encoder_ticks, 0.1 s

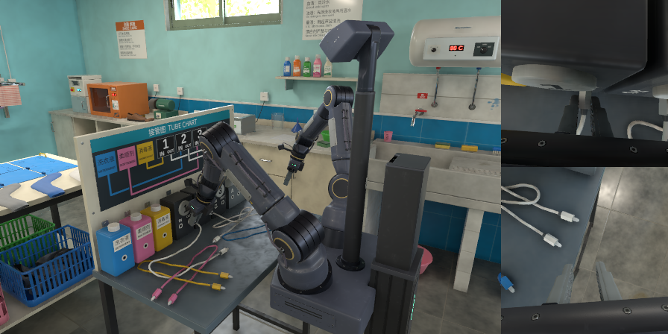R joints 2 16 -40 106 20 41 -77, 419 -425 117, 32 13 -94, 38 -93 0, 30. L joints -16 50 8 92 -67 36 70, 588 40 60, 47 0 -88, 0 -100 0, 14. Torso joints 515. Base. Camera -293 976 691, 52 -80 -31, -84 -54 -1
2070,2229,1592,3250,2277,2517,1169,30,1871,2616,2139,3092,1285,2453,2850,14,515,0,0,2048

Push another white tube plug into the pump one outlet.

2033,2229,1575,3265,2272,2481,1259,30,1870,2609,2142,3096,1291,2459,2847,26,515,0,0,2048
